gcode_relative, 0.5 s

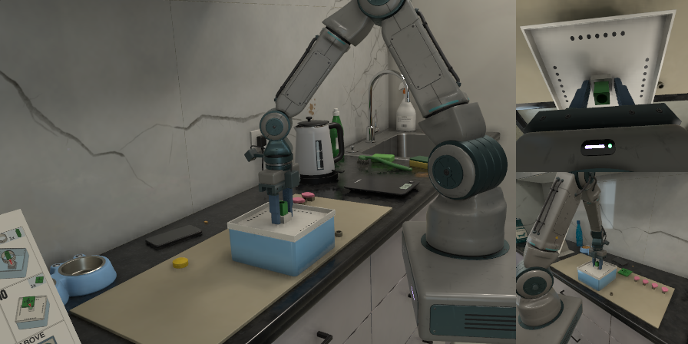R 450 -119 109, 0 1 -100, -42 -91 0, 43. Base. Camera 260 975 506, 21 -95 -25, -98 -20 -7

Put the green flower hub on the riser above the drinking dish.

G91 G1 X14.1 Y-21.5 Z55.2 A0.0 B0.0 C0.0 S57.6
